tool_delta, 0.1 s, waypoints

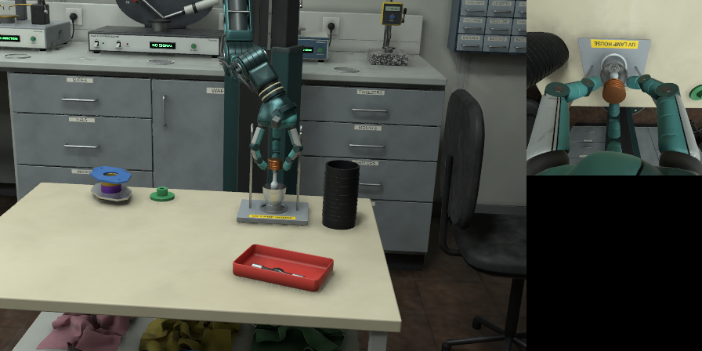R 43 465 1597, 0 100 0, -85 0 53, 44, tips 0 -31 152, 26 15 152, -26 15 152. Base. Camera 602, 1 30 95, 100 -3 0

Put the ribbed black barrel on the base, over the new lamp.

R499497466501499500532t500483500i516509500m484509500 B500500501
